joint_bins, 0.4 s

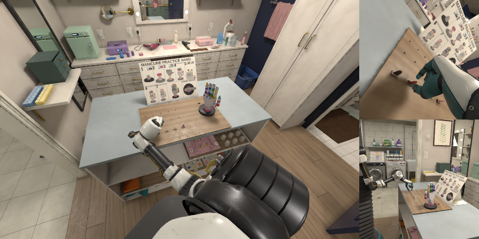R joints 10 4 94 -31 -71 32, 487 -358 45, 0 -27 -96, 82 -55 16, 5, tips 15 32 124, 15 61 125, 6 43 74, -10 40 65, -21 40 59. Torso joints 375. Base. Head -48 46. Camera 55 -64 677, 45 -52 -73, -74 -67 1

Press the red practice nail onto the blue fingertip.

128 128 128 128 128 128 0 128 131 128 129 125 128 128 128 128 128 128 128 128 128 128 128 128 128 128 128 128
